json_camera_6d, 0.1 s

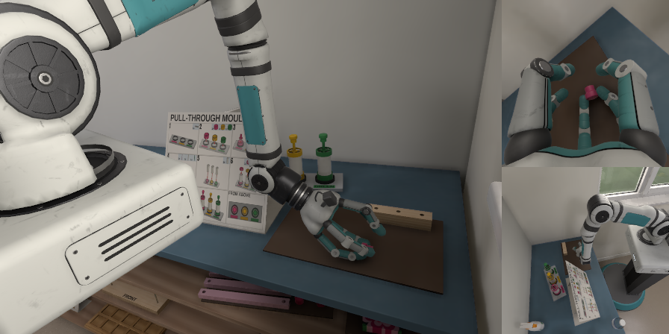R 241 155 664, 81 55 -18, -35 71 61, 46, tips 0 -40 147, 38 -12 147, 17 21 147, -18 20 148, -37 -13 147. Base. Camera 495, -13 -90 -42
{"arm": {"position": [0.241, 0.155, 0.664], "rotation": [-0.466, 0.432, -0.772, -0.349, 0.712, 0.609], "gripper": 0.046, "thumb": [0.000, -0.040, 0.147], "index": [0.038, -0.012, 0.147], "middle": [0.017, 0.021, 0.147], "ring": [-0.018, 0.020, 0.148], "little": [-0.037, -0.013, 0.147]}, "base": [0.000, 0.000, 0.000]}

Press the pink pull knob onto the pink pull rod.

{"arm": {"position": [0.241, 0.154, 0.663], "rotation": [-0.466, 0.432, -0.772, -0.350, 0.712, 0.609], "gripper": 0.031, "thumb": [0.000, -0.040, 0.147], "index": [0.038, -0.012, 0.147], "middle": [0.008, 0.021, 0.145], "ring": [-0.007, 0.019, 0.144], "little": [-0.037, -0.013, 0.147]}, "base": [0.000, 0.000, 0.000]}
